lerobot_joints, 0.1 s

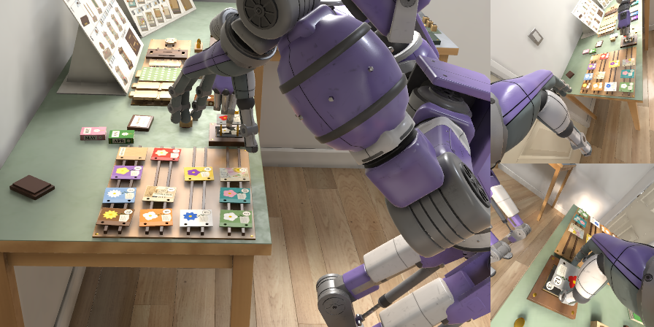R joints 88 82 -56 113 119 -71 -64, 402 -271 49, 0 2 -100, 2 100 2, 35, tips 15 11 124, 15 79 125, 6 44 69, -10 41 61. L joints 139 77 -58 97 116 -100 -15, 421 340 323, 0 -1 -100, -67 75 0, 96, tips 15 12 123, 21 -106 124, 4 -106 125, -13 -107 122. Torso joints 307. Base. Camera 417 1060 676, -4 -87 -49, -100 2 4
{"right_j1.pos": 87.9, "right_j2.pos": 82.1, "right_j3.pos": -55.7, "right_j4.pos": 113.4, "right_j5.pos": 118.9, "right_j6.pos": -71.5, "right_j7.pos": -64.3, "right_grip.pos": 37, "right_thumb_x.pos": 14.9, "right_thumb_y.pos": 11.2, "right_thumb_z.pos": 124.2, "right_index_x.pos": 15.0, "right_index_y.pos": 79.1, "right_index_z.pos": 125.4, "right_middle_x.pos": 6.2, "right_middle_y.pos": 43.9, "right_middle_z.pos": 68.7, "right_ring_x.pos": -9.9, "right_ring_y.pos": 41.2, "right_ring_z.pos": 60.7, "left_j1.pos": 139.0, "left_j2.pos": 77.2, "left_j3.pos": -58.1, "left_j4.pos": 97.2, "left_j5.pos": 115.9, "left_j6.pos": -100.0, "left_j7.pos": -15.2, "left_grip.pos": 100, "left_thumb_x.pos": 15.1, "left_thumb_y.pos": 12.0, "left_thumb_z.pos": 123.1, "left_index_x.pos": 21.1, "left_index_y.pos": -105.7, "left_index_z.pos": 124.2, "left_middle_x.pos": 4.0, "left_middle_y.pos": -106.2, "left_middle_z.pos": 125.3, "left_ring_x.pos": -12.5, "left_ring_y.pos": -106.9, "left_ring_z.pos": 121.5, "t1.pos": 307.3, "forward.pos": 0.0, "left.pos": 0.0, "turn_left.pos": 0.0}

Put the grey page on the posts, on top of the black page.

{"right_j1.pos": 87.5, "right_j2.pos": 82.1, "right_j3.pos": -55.9, "right_j4.pos": 113.6, "right_j5.pos": 118.3, "right_j6.pos": -70.8, "right_j7.pos": -63.8, "right_grip.pos": 33, "right_thumb_x.pos": 14.9, "right_thumb_y.pos": 13.5, "right_thumb_z.pos": 124.1, "right_index_x.pos": 15.2, "right_index_y.pos": 76.5, "right_index_z.pos": 125.2, "right_middle_x.pos": 6.2, "right_middle_y.pos": 43.7, "right_middle_z.pos": 70.8, "right_ring_x.pos": -9.9, "right_ring_y.pos": 40.8, "right_ring_z.pos": 62.3, "left_j1.pos": 139.0, "left_j2.pos": 77.2, "left_j3.pos": -58.1, "left_j4.pos": 97.2, "left_j5.pos": 115.9, "left_j6.pos": -100.0, "left_j7.pos": -15.2, "left_grip.pos": 100, "left_thumb_x.pos": 15.1, "left_thumb_y.pos": 12.0, "left_thumb_z.pos": 123.1, "left_index_x.pos": 21.1, "left_index_y.pos": -105.7, "left_index_z.pos": 124.2, "left_middle_x.pos": 4.0, "left_middle_y.pos": -106.2, "left_middle_z.pos": 125.3, "left_ring_x.pos": -12.5, "left_ring_y.pos": -106.9, "left_ring_z.pos": 121.5, "t1.pos": 307.3, "forward.pos": 0.0, "left.pos": -0.1, "turn_left.pos": 0.0}
